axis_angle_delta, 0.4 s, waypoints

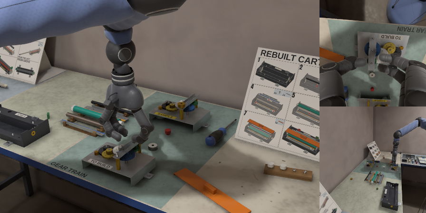R 596 -276 100, 0 0 -100, -34 94 0, 27, tips 0 -26 158, 15 24 159, -15 23 159. Base. Camera 30 -1209 727, 53 73 -44, 80 -60 -4

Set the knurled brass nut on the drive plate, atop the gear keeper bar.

position: 3.8 7.2 2.9; rotation: -0.31 -0.13 0.94 0.5; gripper: 2.8; index: 0.0 0.1 0.0; middle: 0.0 0.1 0.0
base: 0.0 0.0 0.0
